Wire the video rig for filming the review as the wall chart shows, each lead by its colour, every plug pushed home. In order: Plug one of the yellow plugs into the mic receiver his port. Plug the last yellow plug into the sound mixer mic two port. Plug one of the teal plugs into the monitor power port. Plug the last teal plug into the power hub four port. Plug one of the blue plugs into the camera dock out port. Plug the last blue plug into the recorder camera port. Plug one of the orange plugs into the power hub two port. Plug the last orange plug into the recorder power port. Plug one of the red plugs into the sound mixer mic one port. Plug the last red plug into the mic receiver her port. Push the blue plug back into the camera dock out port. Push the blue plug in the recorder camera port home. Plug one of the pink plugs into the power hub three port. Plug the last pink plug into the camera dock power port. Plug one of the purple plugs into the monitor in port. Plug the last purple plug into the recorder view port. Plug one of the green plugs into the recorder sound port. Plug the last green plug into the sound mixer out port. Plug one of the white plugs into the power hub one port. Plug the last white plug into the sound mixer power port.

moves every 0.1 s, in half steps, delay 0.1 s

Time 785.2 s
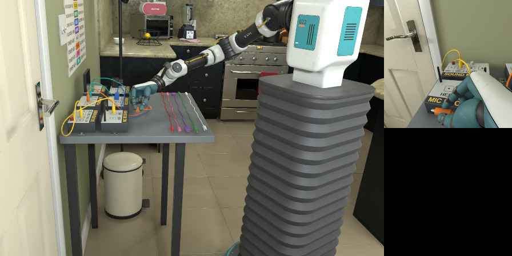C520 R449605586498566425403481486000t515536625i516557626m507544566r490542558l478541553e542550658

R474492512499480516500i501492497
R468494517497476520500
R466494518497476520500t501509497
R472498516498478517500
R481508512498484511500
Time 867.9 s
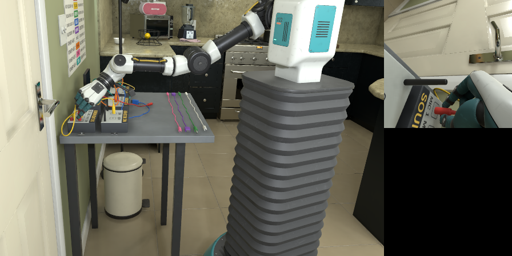C520 R399609562439579501492495401003t511535625i516559627m507545562r490544556l478542551e506557599

Rt503494500i499507499m500499504r500499503l500499503
Rt503497501i499503500m500500506r500498506l500498505
Ri500499500m500500503r500499503
Rt501501500i500498500m500498505
R504494499t501501500i500498500m500499505r500500502l501500502
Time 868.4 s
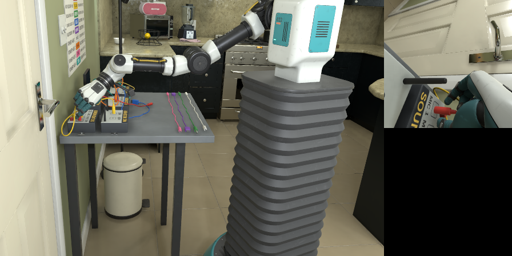C520 R399608562439579501491495401013t514528625i515566626m507545568r490541561l478539556e506557599

R512484499m500500505r500500503
R519472498m500500502r500500502l501500502
R522466499m499500501r500500502l500500502
R519468498
R512480499
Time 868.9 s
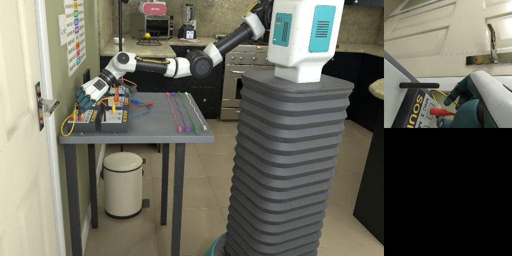C520 R401605562439579501491495401010t515529625i515565626m506543574r490541564l479539559e509561601

Rr500499501
hold
hold
hold
R508472507500496500500t500499500i500501500
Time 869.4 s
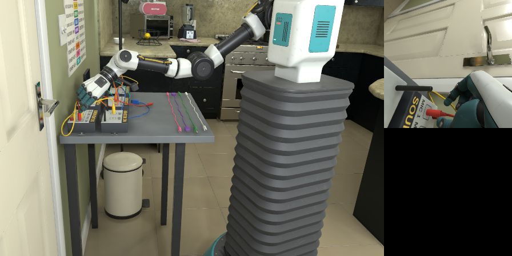C520 R402603562439579501491495401010t515529625i515565626m506543574r490540566l478539560e510563601

R510446513502494499500
R512420519502492499500
R516406521502490496500
R518392527502490496500
R517386530502488496500
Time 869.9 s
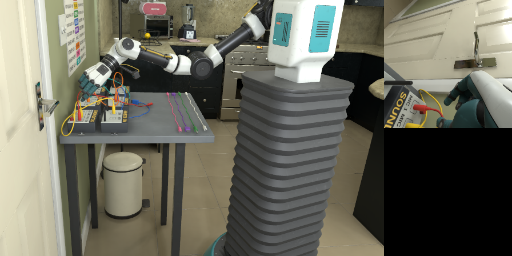C520 R404590565440580499497496400011t515528625i515565626m506543574r490540566l478539560e509563605

R519386536502486496500
R523388543502484496500
R534408562504480495500
R543428580504476492500
R551462597506474491500
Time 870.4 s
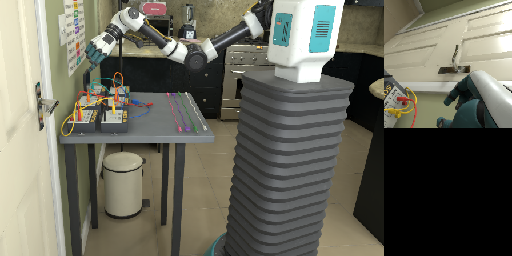C520 R409564575442581493509498400012t515528625i515565626m506543574r490540566l478539560e503556614

R553488603506472491500
R555506606506472491500
R556510603504472489500
R557512605504472489500
R556512603504472492500
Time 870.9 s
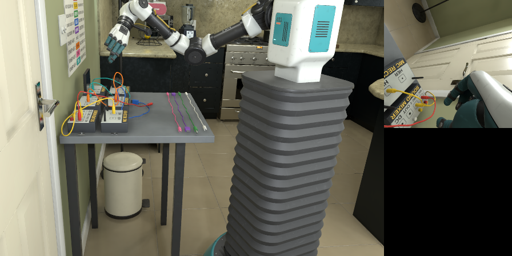C520 R422561600451586485531501405012t515528625i515565626m506543574r490540566l478539560e505553641

R555512606504474492500
R555512606506474491500
R556514603504474489500
R557514605504472489500
R557512605504472492500
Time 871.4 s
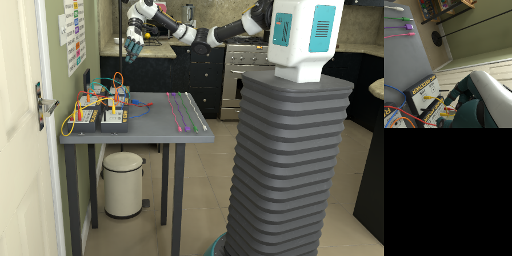C520 R436565625461590479552502415012t515528625i515565626m506543574r490540566l478539560e513544664

R554514602504472492500
R552524599506474491500
R549538591506476491500
R540558573505482494500
R531578554504486495500
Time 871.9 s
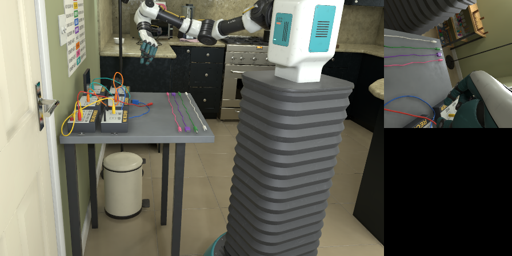C520 R449571650473593474570501429012t515528625i515565626m506543574r490540566l478539560e520535676

R519590528
R511596512502496499500
R504596502
R503596498
R502592496
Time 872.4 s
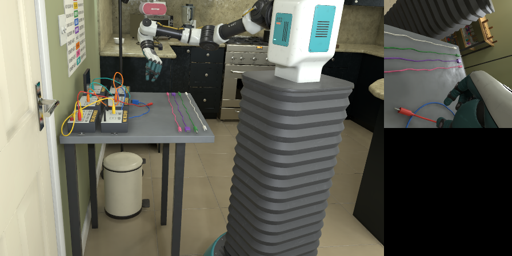C520 R453594658477594474575500434012t515528625i515565626m506543574r490540566l478539560e521543673

R503582498
R503566498
R503548498
R503524498
hold
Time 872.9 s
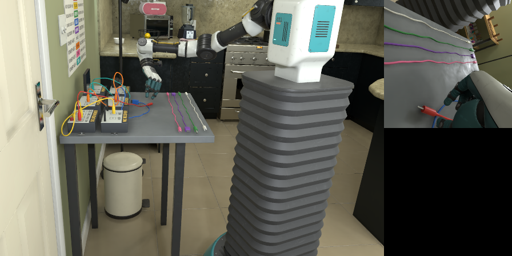C520 R453613658477594474575500434012t515528625i515565626m506543574r490540566l478539560e518552664

R504496499
hold
hold
R503506500
R503516500
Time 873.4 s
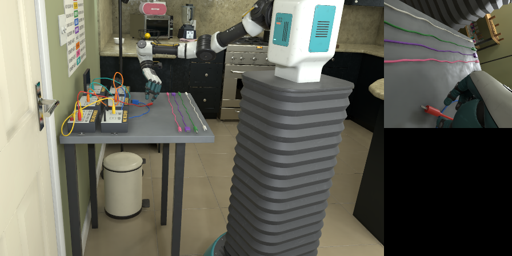C520 R453615658477594474575500434012t515528625i515565626m506543574r490540566l478539560e517552662

R503520498502500499500
R503516498
R503512498
R505508496
R505506496
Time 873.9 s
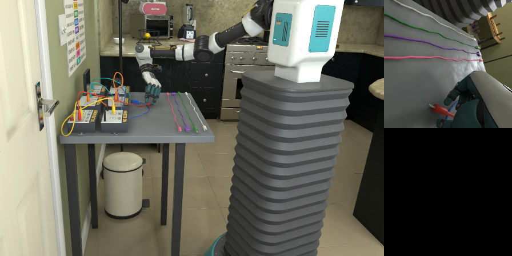C520 R452620659478594475575500434012t515528625i515565626m506543574r490540566l478539560e514553658

R506504498
R506502498
hold
hold
Rt501506500i500495500
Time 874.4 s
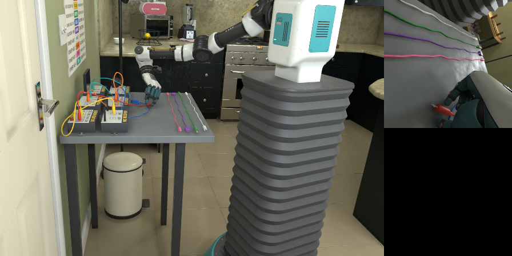C520 R453621658477594475575500434012t514528625i515565625m506543574r490540566l478539560e513553657

hold
Rt501506500i501494500
Rt500506500i501492500
Rt500505499i501492499
Rt500505500i501490499
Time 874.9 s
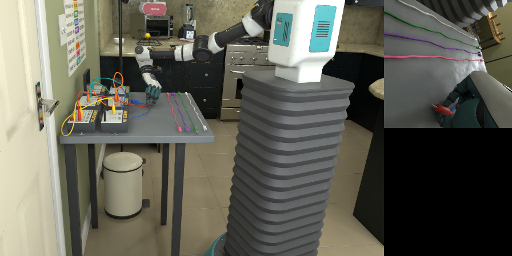C520 R453621658478594474575500434003t515535625i515562627m506543574r490540566l478539560e513553657

Rt500502499i501492498
Rt501506498i502489497m500500499r500500499l501500499
Rt501510496i503485495m501500497r500500497l501500497
Rt501513496i502485495
Rt501512496m500500497r500500497l501500497
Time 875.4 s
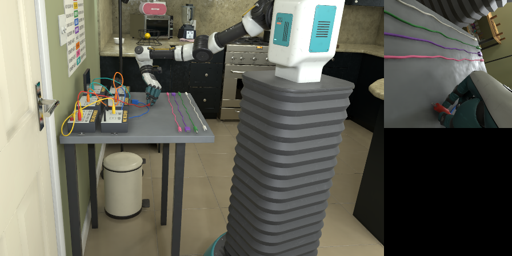C520 R453621658478594474575500434000t515537624i516559627m506543572r490540564l479539558e513553657

Ri503485495m500500497r500500497l501500498
Rm500500497l501500498
R503498498m500500497r500500497l500500498
R503496498
R506496491502506499500m500500497r500501497l500500498
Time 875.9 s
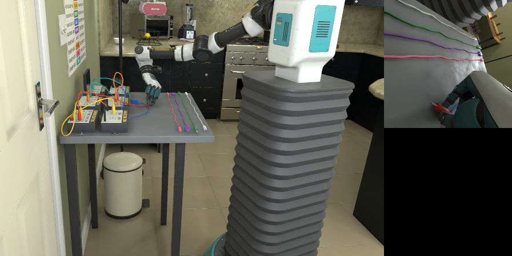C520 R453621658478594474575500434000t515538624i516559627m506544567r490540560l479539554e513553657

R511496482503512498500
R516496475505514496500m500500497l500501498
R518496471505514496500
R517496470504516495500i501487495m500501498r499501499l500501499
R515496471504516495500
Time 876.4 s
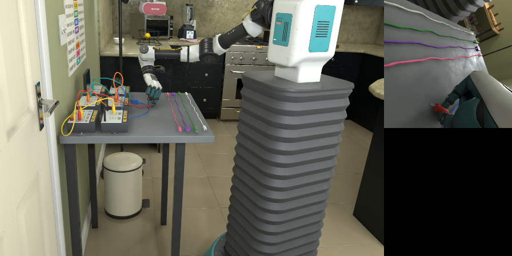C520 R455621654478595480568500427000t515537624i517558626m506544564r490541557l479540552e521556663

R514496472502514496500t501508498i501490497m500501499r500501499l500501499
R512496473502514496500t501505499i501493498m500500501r500501500l500501500
R513496475502514496500t501506498m500500502r500501501l500500501
R515496474504514495500t501507498i501494498m500499503r500500502l501499502
R514496472504514495500
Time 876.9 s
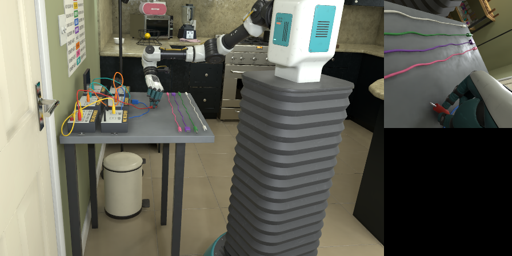C520 R458621648480597485558500419000t516536625i516558626m507545564r490542557l478541552e527556669

R514496472504516495500
R512496473504516495500
R511496474502516493500
R508496471502516493500
R508496471501516492500
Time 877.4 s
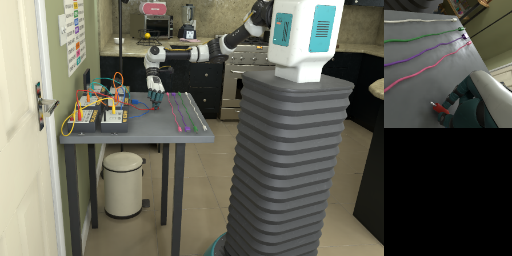C520 R461621641484598491546499411000t516536625i516558626m507544566r490542558l479540553e531557672

R508498471501516492500
R506498475501516492500
R505496474503516490500
R505496474503516490500
R507496472501516492500
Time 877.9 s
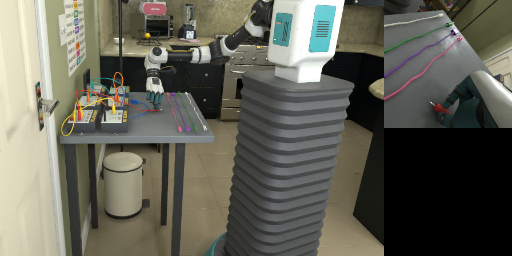C520 R462621636490599494534498406000t516536625i516558626m507544566r490542558l479540553e532558672

R505498474501516492500
R505498474503516490500
R505496474503516490500
R507496472503518490500
R505498474501518492500
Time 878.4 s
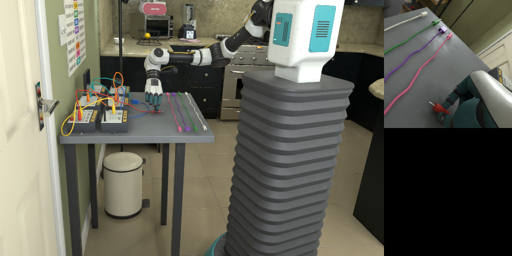C520 R463620630497600497520497402000t516536625i516558626m507544566r490542558l479540553e533561670

R506498475501516492500
R506498475503516490500
R505498474503516490500
R505498474501516492500
R505496474501516492500
